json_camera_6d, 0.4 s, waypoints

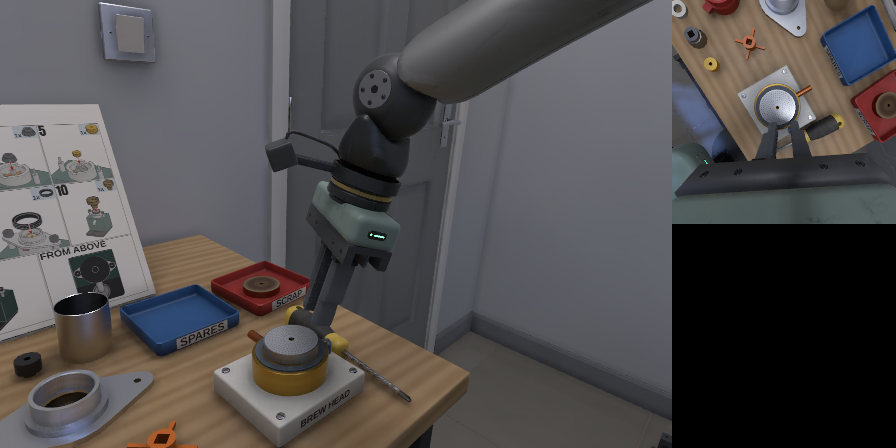R -17 87 468, -32 91 26, -35 -37 86, 18. Camera 323, 5 -95 -31
{"arm": {"position": [-0.017, 0.087, 0.468], "rotation": [-0.880, -0.182, -0.438, -0.352, -0.370, 0.860], "gripper": 0.018}}

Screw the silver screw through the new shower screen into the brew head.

{"arm": {"position": [-0.010, 0.093, 0.489], "rotation": [-0.703, 0.178, -0.689, -0.708, -0.262, 0.655], "gripper": 0.018}}
